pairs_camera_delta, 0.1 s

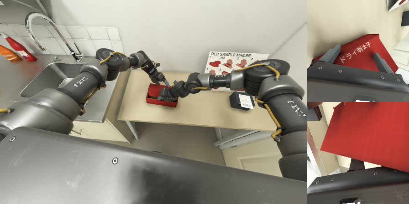R 45 -28 734, -54 20 82, 83 31 46, 0. L 79 -135 807, 58 52 63, 61 23 -76, 100. Base. Camera 696, 0 -54 -84

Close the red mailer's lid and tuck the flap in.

R: position x=+0 y=-2 z=+0 rotation rx=+1.1 ry=+0.4 rz=-0.1 | L: position x=+0 y=+9 z=+11 rotation rx=+0.4 ry=-0.5 rz=+1.0 grip=-1 | base forward=+0 left=+0 turn_left=+0.0
